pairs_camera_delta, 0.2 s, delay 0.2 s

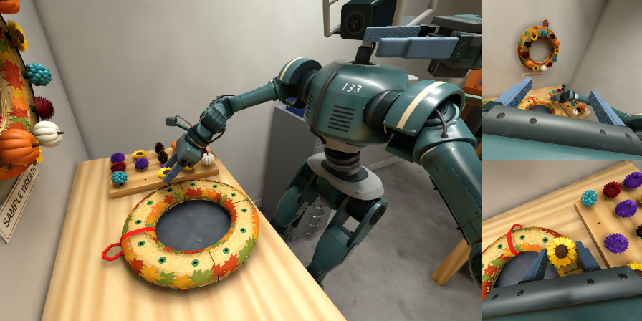R -218 36 652, -68 71 21, -28 -51 82, 54. L 198 -172 312, -95 -14 27, 30 -57 76, 110. Base. Camera 473, 5 -86 -51

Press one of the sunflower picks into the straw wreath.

R: position x=+0 y=+5 z=+3 rotation rx=+0.0 ry=+0.0 rz=-0.1 grip=-10 | L: position x=+0 y=+0 z=+0 | base forward=+0 left=+0 turn_left=+0.0
